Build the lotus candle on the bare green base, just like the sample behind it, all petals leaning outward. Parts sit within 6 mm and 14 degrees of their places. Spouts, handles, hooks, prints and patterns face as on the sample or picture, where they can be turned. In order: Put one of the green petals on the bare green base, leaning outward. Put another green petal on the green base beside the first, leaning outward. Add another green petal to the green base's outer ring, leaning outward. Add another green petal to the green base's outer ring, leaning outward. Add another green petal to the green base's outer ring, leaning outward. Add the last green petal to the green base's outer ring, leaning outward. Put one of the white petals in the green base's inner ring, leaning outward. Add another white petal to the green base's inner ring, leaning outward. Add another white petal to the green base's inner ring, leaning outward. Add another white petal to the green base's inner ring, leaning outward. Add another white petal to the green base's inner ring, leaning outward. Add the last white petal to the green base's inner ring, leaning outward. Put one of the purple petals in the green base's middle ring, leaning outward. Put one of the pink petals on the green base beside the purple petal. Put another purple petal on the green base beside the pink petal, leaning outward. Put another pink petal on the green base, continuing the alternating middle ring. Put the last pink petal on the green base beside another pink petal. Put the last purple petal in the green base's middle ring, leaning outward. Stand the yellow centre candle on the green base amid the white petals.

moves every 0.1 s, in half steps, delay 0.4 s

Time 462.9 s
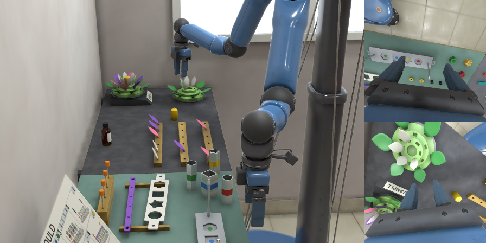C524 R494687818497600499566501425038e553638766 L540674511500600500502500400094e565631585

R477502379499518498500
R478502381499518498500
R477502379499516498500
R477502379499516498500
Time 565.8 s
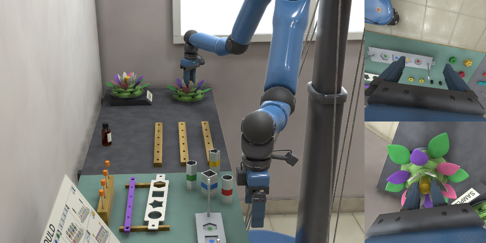C524 R505705840493600506431500427028e555637772 L540674511500600500502500400094e565631585

hold
R501502502501500497510
R501500502501500497505
hold
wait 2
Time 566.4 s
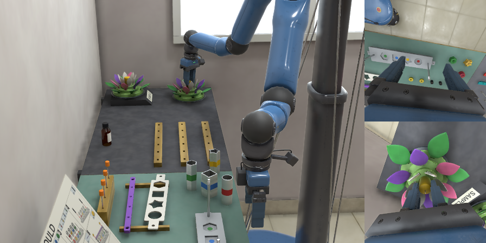C524 R505705840494600506431500428028e555637772 L540674511500600500502500400094e565631585

hold
hold
R499500498
hold
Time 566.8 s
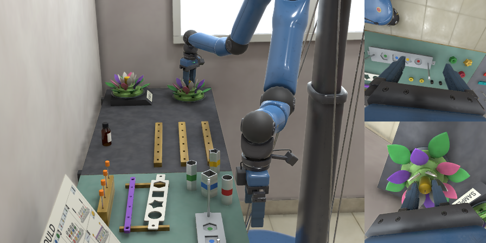C524 R505705840495600506431501428033e555637772 L540674511500600500502500400094e565631585

hold
hold
R502484499
R502466499500500500526
R500444500
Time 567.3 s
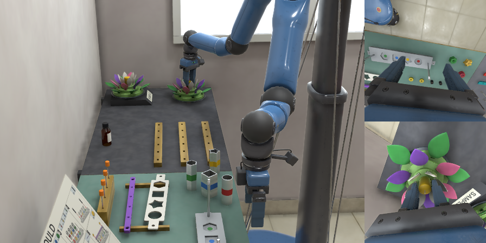C524 R505705840495600507431501428033e555637772 L540674511500600500502500400094e565631585

R503426498
R515424486
R530434473
R551454453
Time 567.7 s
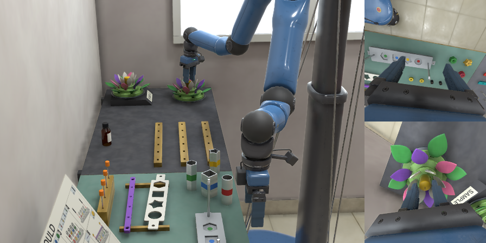C524 R505700840495600507431501428033e556637772 L540674511500600500502500400094e565631585

R569472436
R579488425
R582498423
R575502427
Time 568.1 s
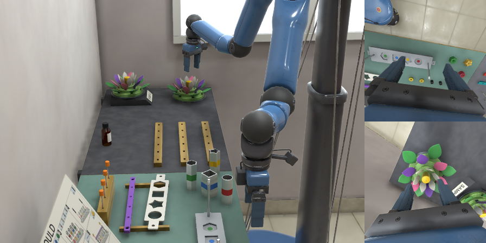C524 R509684835494600507431501428059e558639769 L540674511500600500502500400094e565631585

R564502439
R548502455
R532502472
R515502486
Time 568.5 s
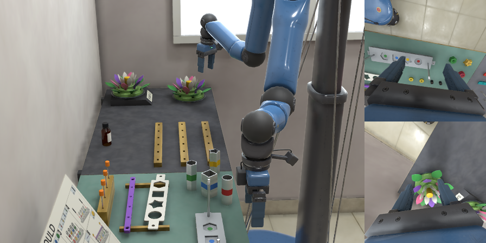C524 R524682821494600507431501428059e570644753 L540674511500600500502500400094e565631585

hold
hold
hold
hold
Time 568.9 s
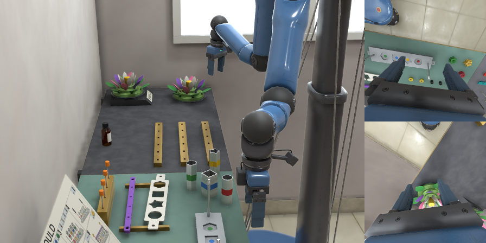C524 R535682810494600507431501428059e578646741 L540674511500600500502500400094e565631585

hold
hold
hold
hold
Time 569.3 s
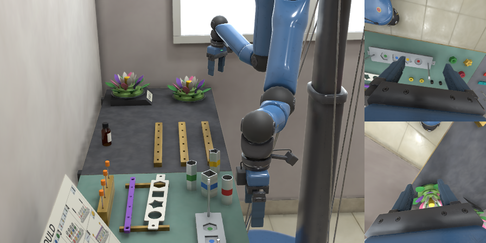C524 R536682810495600507431501428059e579646741 L540674511500600500502500400094e565631585

hold
hold
hold
hold
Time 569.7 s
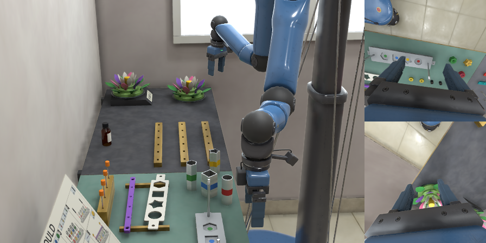C524 R536682810495600507431501428059e579646741 L540674511500600500502500400094e565631585

hold
hold
hold
hold
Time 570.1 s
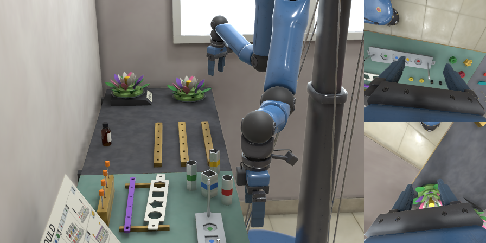C524 R536682810495600507431501428059e579646741 L540674511500600500502500400094e565631585

done
